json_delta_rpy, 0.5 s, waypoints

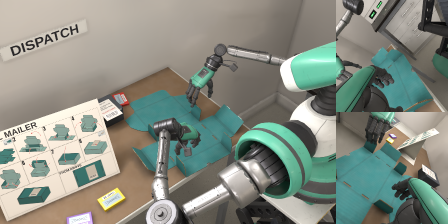R 533 -77 105, -7 1 -100, 9 100 0, 76, tips 15 4 124, 21 102 125, 4 87 125, -12 86 122, -27 85 110. L 374 162 106, 18 -3 -98, 9 100 -1, 56, tips 15 -13 124, 21 -83 125, 4 -86 125, -12 -87 121, -27 -81 109. Base. Camera -246 799 1137, 54 -48 -69, -65 -76 1

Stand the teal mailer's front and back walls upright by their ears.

{"right": {"position": {"x": -1.6, "y": 15.4, "z": -11.3}, "rotation": {"roll": 0.0, "pitch": 0.0, "yaw": -1.6}, "grip": 0.66, "thumb": {"thumb_x": 0.0, "thumb_y": 8.4, "thumb_z": 0.0}, "index": {"index_x": 0.0, "index_y": 1.1, "index_z": -0.2}, "middle": {"middle_x": 0.0, "middle_y": -9.5, "middle_z": 0.0}, "ring": {"ring_x": 0.0, "ring_y": -9.5, "ring_z": 0.0}, "little": {"little_x": -0.7, "little_y": 3.7, "little_z": -1.6}}, "left": {"position": {"x": 5.9, "y": 19.7, "z": -11.7}, "rotation": {"roll": 0.4, "pitch": 0.1, "yaw": -1.7}, "grip": 0.44, "thumb": {"thumb_x": 0.0, "thumb_y": -5.0, "thumb_z": 0.0}, "index": {"index_x": 0.8, "index_y": 8.3, "index_z": 0.0}, "middle": {"middle_x": 0.0, "middle_y": 9.5, "middle_z": 0.0}, "ring": {"ring_x": 0.0, "ring_y": 9.5, "ring_z": 0.0}, "little": {"little_x": -0.1, "little_y": 7.6, "little_z": 0.0}}, "base": {"forward": 0.0, "left": -0.1, "turn_left": 0.0}}
